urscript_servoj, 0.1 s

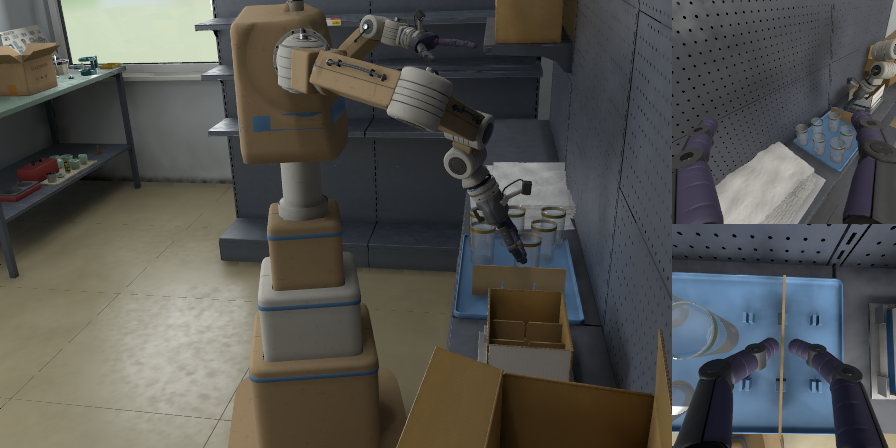R joints 85 54 -113 108 -51 -39 -118, 446 -375 102, 48 -14 -87, -27 -96 1, 8, tips 0 -13 146, 0 12 147. L joints 19 52 9 128 -55 9 161, 420 205 425, 54 -83 -13, -84 -53 -11, 126, tips 0 75 146, 0 -74 147. Torso joints 538. Base. Camera 30 -1646 723, 3 92 -38, 100 -5 -5
servoj([1.4828, 0.9356, -1.9734, 1.8871, -0.8905, -0.6834, -2.0539]) # right
rq_move(238) # right
set_thumb([0.000, -0.013, 0.146]) # right
set_index([0.000, 0.012, 0.147]) # right
servoj([0.3378, 0.9043, 0.1578, 2.2268, -0.9666, 0.1608, 2.8032]) # left
rq_move(0) # left
set_thumb([0.000, 0.075, 0.146]) # left
set_index([0.000, -0.074, 0.147]) # left
set_torso([0.538])
set_base([0.000, 0.000, 0.0000])

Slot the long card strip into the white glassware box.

servoj([1.4691, 0.9377, -1.9769, 1.8803, -0.8635, -0.6899, -2.0738]) # right
set_thumb([0.000, -0.012, 0.146]) # right
servoj([0.3375, 0.9039, 0.1576, 2.2260, -0.9663, 0.1614, 2.8020]) # left
